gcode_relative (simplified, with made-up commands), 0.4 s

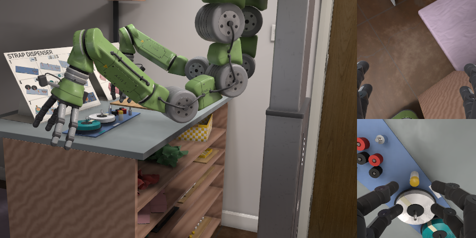R 559 -93 102, 8 11 -99, -84 54 0, 44, tips 19 -32 147, 18 28 147, -18 29 147, -18 -28 147. L 425 542 132, 30 29 -91, 82 -57 8, 126, tips 18 74 147, 18 -74 147, -18 -74 147, -18 74 147. Base. Camera -258 1430 449, 34 -91 -24, -93 -36 3

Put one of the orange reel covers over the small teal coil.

T1 G91 G1 X-21.3 Y-84.1 Z1.4 A3.1 B-1.6 C-15.2 S26.6
T1 M100 (thumb) 0.0 5.7 -2.9
T1 M100 (index) 0.0 -10.0 -3.1
T1 M100 (middle) 0.0 -10.2 -3.0
T1 M100 (ring) 0.0 10.3 -3.1
